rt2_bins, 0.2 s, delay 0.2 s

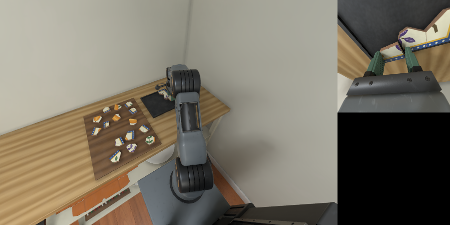R 563 -224 52, 0 0 -100, 99 -14 0, 52. Base. Camera 7 127 646, 56 -33 -76, -51 -86 0

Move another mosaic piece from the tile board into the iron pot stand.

0 128 128 124 127 127 129 124 128 128 128
